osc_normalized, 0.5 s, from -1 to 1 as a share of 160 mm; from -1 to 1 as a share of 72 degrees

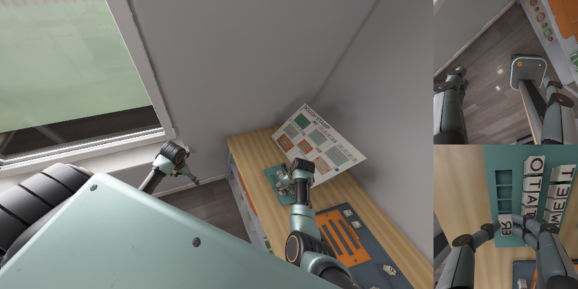R 516 -195 60, 1 -1 -100, 65 -76 1, 17, tips 0 -17 145, 12 18 146, -12 17 146. L 322 291 154, 0 0 -100, 0 -100 0, 126, tips 0 75 145, 12 -74 147, -12 -74 147. Base. Camera 120 29 844, 54 23 -81, 39 -92 0

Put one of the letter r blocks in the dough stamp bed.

[0.000, 0.005, -0.106, -0.004, -0.005, 0.007, 0.96, 0.000, 0.000, 0.000, 0.000, 0.000, 0.000, 0.000, 0.000, 0.000, 0.000, 0.000, 0.000, 0.000, 0.000, 0.000, -1.00, 0.000, 0.000, 0.000, 0.000, 0.000, 0.000, 0.000, 0.000, 0.000, 0.000, 0.000, 0.000]
